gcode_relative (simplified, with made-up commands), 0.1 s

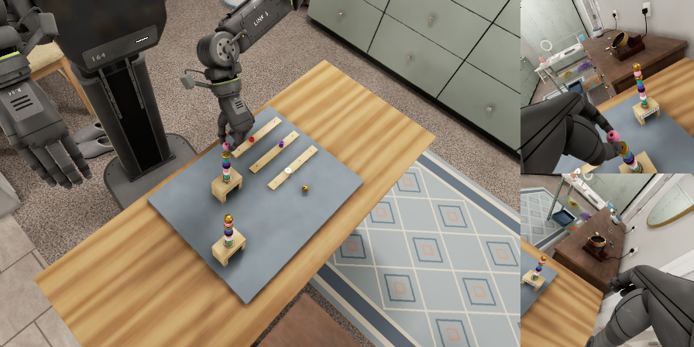R 499 -219 447, 0 0 -100, 100 0 0, 81, tips 13 -10 103, 18 89 104, 3 90 105, -11 90 102, -24 88 86. L 502 57 237, 4 -30 -95, -99 -15 0, 6, tips 13 -26 104, 13 -51 105, 6 -37 53, -8 -36 47, -18 -35 43. Base. Camera 873 -192 892, -36 35 -87, 61 79 7

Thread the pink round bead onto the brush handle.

T2 G91 G1 X0.0 Y0.0 Z0.0 A0.0 B0.0 C0.0 S0.0
T2 M100 (thumb) 0.0 1.0 0.5
T2 M100 (index) 0.0 -1.0 0.5
T2 M100 (middle) -0.4 0.1 1.1
T2 M100 (little) 0.8 0.5 1.5
